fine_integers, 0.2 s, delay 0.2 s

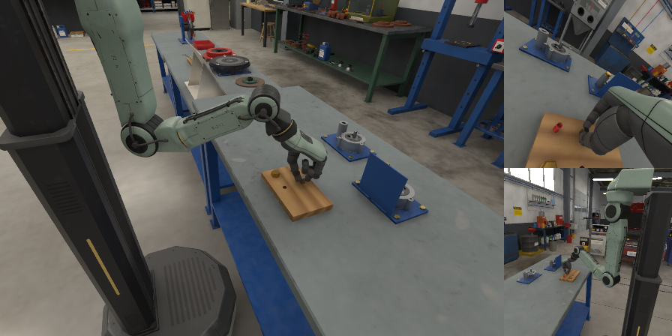R 474 -184 43, 0 0 -100, 93 -38 0, 0, tips 19 43 148, 21 70 150, 8 53 82, -14 49 73. Base. Camera 112 -688 518, 30 75 -60, 93 -36 1
47446,-18366,4317,-26076,-17508,18,23,1933,4250,14838,2135,7046,15005,785,5320,8224,-1364,4896,7255,0,0,0

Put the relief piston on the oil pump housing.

48833,-17438,10549,-26573,-18146,-768,0,2027,4804,14688,2232,6498,14878,788,5327,7757,-1365,5030,6864,10,0,-2
